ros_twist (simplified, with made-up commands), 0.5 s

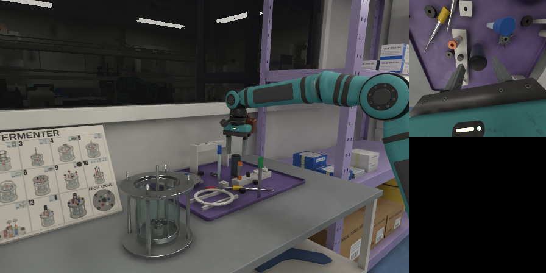R 841 10 926, 0 0 -100, 95 31 0, 60. Base. Camera 18 842 1212, 77 -61 -19, -62 -78 2

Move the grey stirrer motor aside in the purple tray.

twist: {linear: {x: -0.001, y: -0.001, z: -0.023}, angular: {x: 0.00, y: 0.00, z: 0.00}}
gripper: {position: 0.060}
cmd_vel: {linear: {x: 0.000, y: 0.000}, angular: {z: 0.000}}
